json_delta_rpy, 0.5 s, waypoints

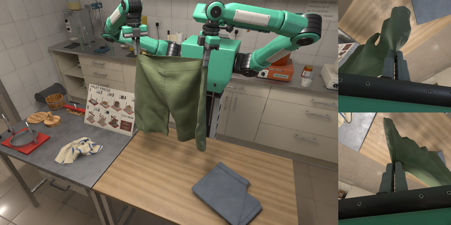R 464 -267 638, 7 6 -100, -71 70 0, 3. L 464 76 638, 5 -7 -100, 79 61 0, 3. Camera 1311 291 985, -74 -34 -58, -41 91 0

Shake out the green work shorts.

{"right": {"position": {"x": 36.5, "y": -4.7, "z": -57.2}, "rotation": {"roll": -0.2, "pitch": 0.2, "yaw": -0.1}, "grip": 0.04}, "left": {"position": {"x": 37.1, "y": -4.4, "z": -57.8}, "rotation": {"roll": 0.1, "pitch": 0.2, "yaw": 0.3}, "grip": 0.00}}
